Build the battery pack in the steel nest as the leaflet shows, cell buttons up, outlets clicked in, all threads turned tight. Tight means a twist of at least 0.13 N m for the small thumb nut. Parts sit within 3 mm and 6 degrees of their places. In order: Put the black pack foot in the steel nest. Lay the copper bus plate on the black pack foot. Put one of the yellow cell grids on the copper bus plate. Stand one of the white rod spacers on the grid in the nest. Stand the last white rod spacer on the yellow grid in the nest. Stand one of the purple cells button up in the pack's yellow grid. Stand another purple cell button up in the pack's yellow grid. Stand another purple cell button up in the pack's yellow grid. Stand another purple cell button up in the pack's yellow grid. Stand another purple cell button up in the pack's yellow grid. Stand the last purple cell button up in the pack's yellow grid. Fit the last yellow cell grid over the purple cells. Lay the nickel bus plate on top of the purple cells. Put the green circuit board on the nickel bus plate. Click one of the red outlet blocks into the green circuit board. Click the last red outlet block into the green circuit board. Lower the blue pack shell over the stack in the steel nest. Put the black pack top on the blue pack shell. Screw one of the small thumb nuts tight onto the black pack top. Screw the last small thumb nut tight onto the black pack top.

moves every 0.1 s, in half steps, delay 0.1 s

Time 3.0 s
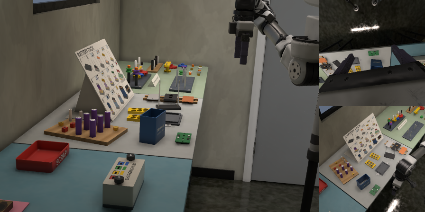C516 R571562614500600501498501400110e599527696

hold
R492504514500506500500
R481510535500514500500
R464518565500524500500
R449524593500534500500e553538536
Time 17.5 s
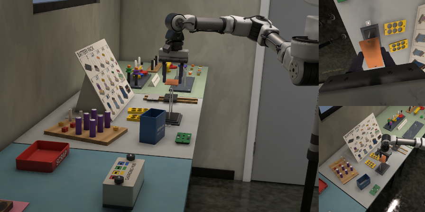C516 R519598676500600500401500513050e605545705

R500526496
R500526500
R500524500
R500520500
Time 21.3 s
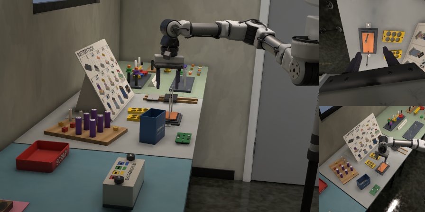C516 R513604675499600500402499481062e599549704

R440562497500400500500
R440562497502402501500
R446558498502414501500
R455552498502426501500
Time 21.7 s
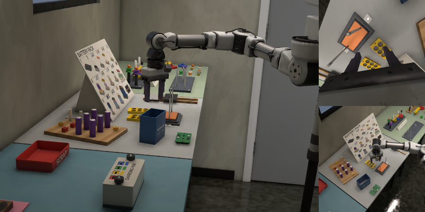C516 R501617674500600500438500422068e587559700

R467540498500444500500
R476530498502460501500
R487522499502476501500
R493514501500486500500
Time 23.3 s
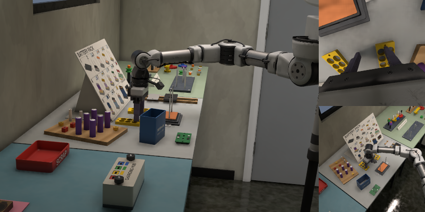C516 R488633669500600499482499402068e575568692

hold
R502520501504500497500
hold
hold
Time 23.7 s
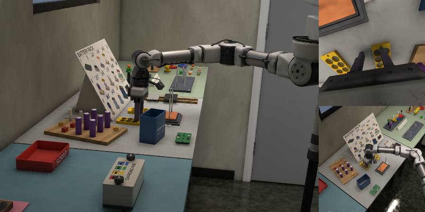C516 R488633668499600499482498402042e575569693

hold
hold
R503520506504500497526
hold
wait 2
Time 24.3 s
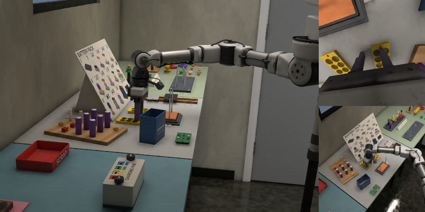C516 R488633668500600498482498402042e575569693

hold
hold
hold
hold
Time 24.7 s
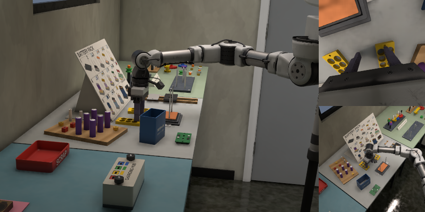C516 R488633670500600499482499402067e575569693

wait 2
R500504496
R500492496
R499478497
R502470501
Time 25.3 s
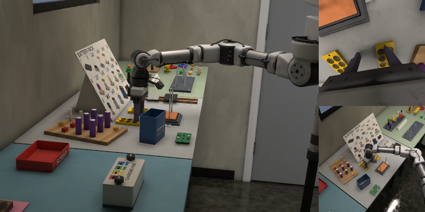C516 R488632669501600499482499402068e575568693

R502476501502500501500
R500486500
hold
hold
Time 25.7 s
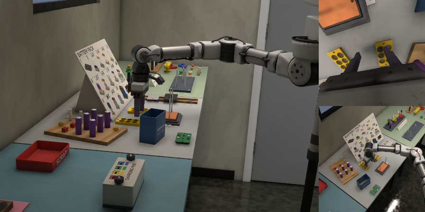C516 R488628669500600500482500402068e575565693

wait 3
R489504487
R477508471500502500500
R469520458
R468530459
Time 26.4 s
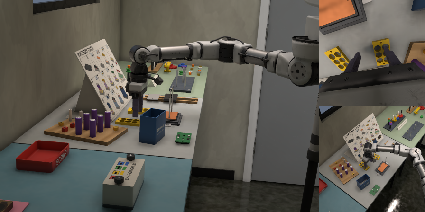C516 R486628666500600500481500402068e573565691

R479534472
R491530491
R498518499
hold
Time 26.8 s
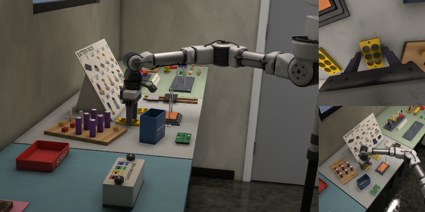C516 R482634661500600500481501402068e568569686

hold
R500500500500500500473
hold
hold
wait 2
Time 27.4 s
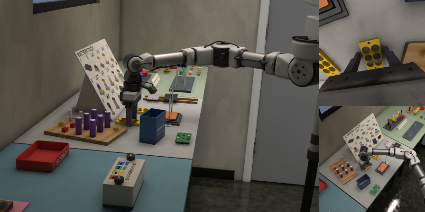C516 R482635661500600500481501402068e568569686

hold
hold
hold
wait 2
R502478501500502500500
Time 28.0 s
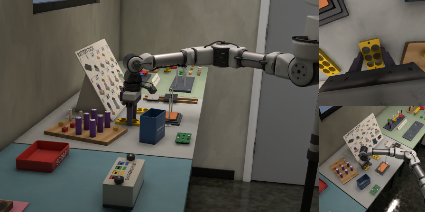C516 R482635661500600500481500402050e568569686

R505452503500506500500
R520418509500524500500
R539400517500544500500
R558396523500566500500
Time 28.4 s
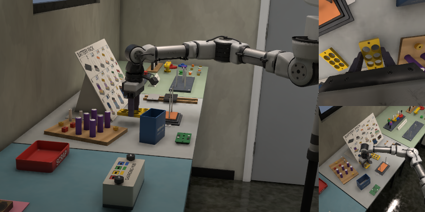C516 R484624662500600501470501405050e569564688

R573404529498582499500
R580416533498590499500
R584428535498594499500
R584440535499596497500e578462536
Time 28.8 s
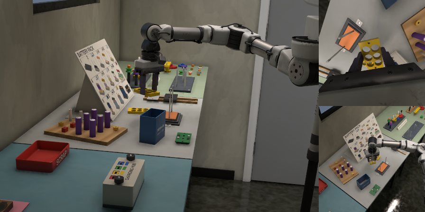C516 R499605668499600500423500436050e582553696

R582448534498594499500
R570460530498582499500
R560474524498568499500
R541488516499548497500
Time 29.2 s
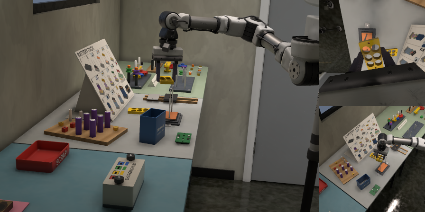C516 R515595674499600500400499493050e598545703

R528502511501532498500
R513510505500516500500
R505512503500506500500
R500510500
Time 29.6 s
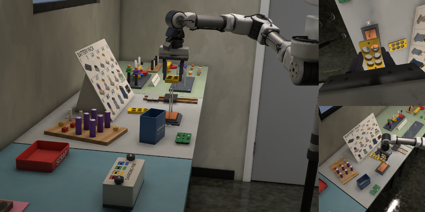C516 R520595676500600500401500513050e605543705

hold
hold
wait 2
R498510495
R495522488
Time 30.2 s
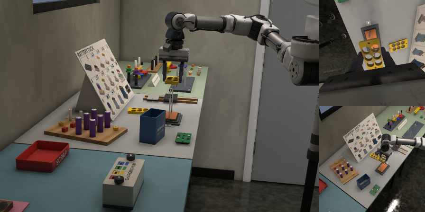C516 R520596676500600500401500513050e605544705

R497528489
R497528496
R500526500
R500524500
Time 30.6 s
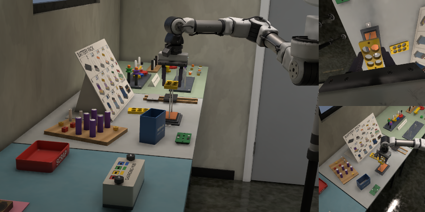C516 R519601674500600500401500513050e604546705

R500522500
R500518500
R500512500
hold
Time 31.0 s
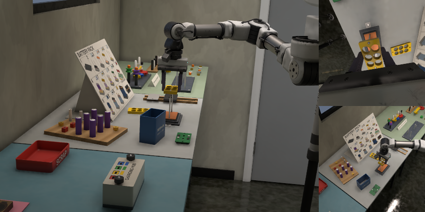C516 R519606674500600500401500513050e604548706

hold
hold
R500518500
R500540500
R500566500
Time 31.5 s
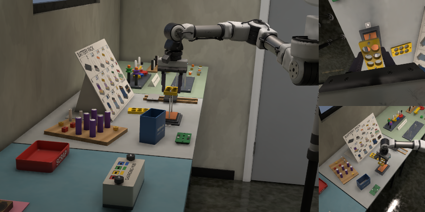C516 R519607674500600500401500513050e604549706

R500580500
R498582499
R498572499
R500552500
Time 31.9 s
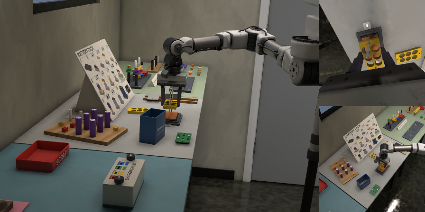C516 R519622674500600500401500513050e603556707

R500532500
R500514500
hold
R500502500
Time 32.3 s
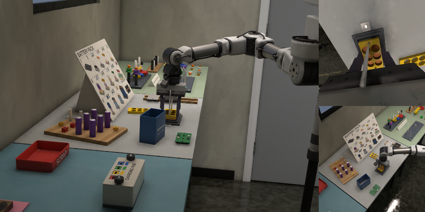C516 R519630674500600500401500513050e602560707

hold
R500502500499500502512
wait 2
R500502500500500500500
hold
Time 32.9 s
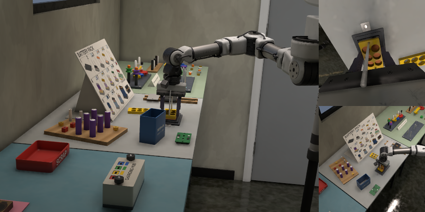C516 R519630674500600500401500513054e602560707

hold
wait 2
R500480500
R500454500
R500422500
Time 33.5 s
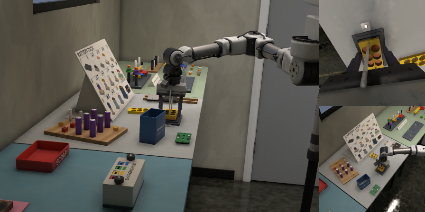C516 R519629674500600500401500513062e602559707

R501400498
R500388500
R500390500
R500410500
